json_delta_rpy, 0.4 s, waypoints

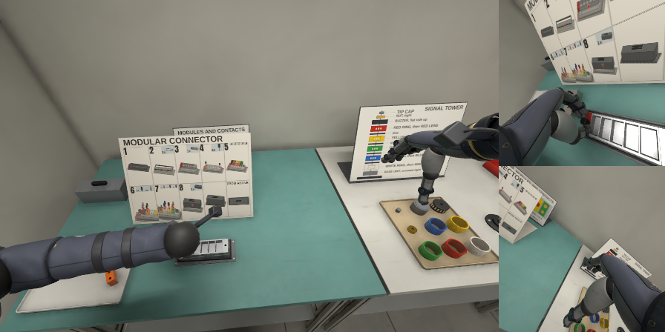R 408 -365 337, 0 0 -100, 100 0 0, 96, tips 15 -12 123, 21 106 124, 4 106 125, -13 107 122, -28 104 102. L 450 161 57, 0 -1 -100, -77 -64 0, 19, tips 14 -30 125, 24 -63 125, 7 -64 125, -10 -40 66, -21 -39 60. Base. Head -6 43. Camera 133 -9 654, 73 -7 -68, -10 -99 0

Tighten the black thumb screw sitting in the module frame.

{"right": {"position": {"x": -0.1, "y": -0.1, "z": 0.3}}, "left": {"position": {"x": -1.5, "y": -0.6, "z": -0.7}, "rotation": {"roll": 0.8, "pitch": 0.5, "yaw": 17.7}, "grip": 0.19, "thumb": {"thumb_x": 0.1, "thumb_y": -0.1, "thumb_z": 0.0}, "index": {"index_x": 0.0, "index_y": 0.5, "index_z": 0.0}, "middle": {"middle_x": -0.5, "middle_y": 0.4, "middle_z": 0.0}, "ring": {"ring_x": -0.1, "ring_y": -0.1, "ring_z": 0.0}, "little": {"little_x": 0.3, "little_y": 0.0, "little_z": 0.0}}, "base": {"forward": 0.2, "left": 0.0, "turn_left": 0.0}}
